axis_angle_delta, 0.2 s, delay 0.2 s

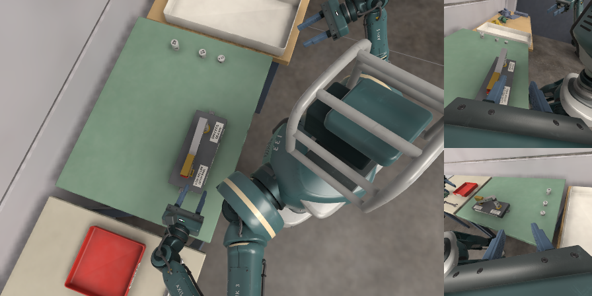R 339 -297 293, 39 74 -55, 89 -46 1, 54. L 182 298 221, 46 -78 -42, -86 -50 0, 48. Base. Camera 87 266 1027, 18 -15 -97, -64 -76 0

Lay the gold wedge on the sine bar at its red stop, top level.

done
